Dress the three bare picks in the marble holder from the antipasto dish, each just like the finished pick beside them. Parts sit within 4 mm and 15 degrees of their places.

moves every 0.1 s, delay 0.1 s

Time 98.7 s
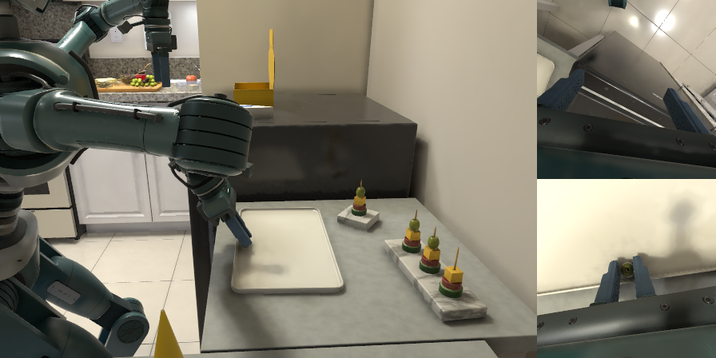C520 R495603433550587502506500400019e490530364 L434534523500600500459500591110e374496565

R500498500
R501491499
R503482498e497487493 Le499500500
R509473495e495481486
R516467490500499500500
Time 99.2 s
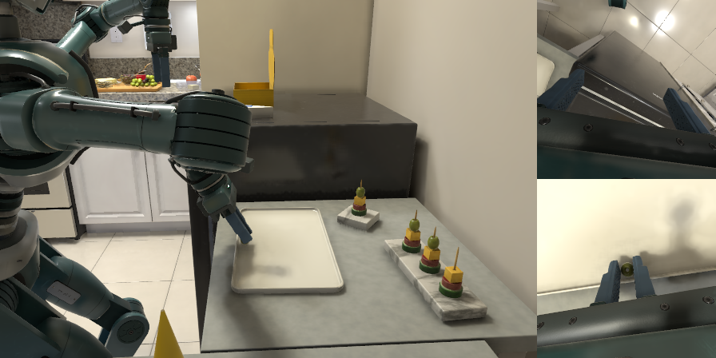C520 R496599432550587502506500400019e489528363 L434534523500600500459500591110e374496565

R525467484
R532470478
R537475475500499500500
R540479472
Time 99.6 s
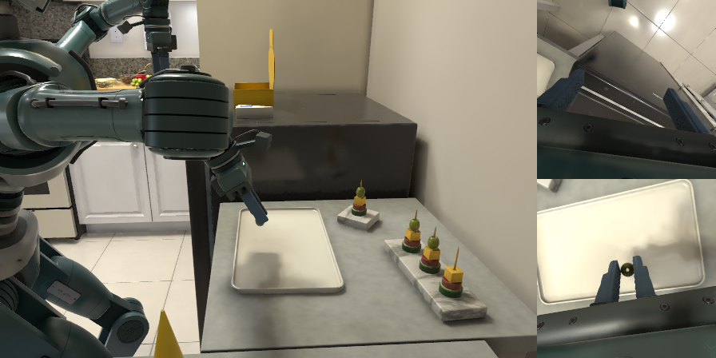C520 R505586426550587503507500400019e483521352 L434534523500600500459500591110e374496565

R541483471500499500500
R541486471500499500500
R542489471500499499500
R543491470500498499500e490499490
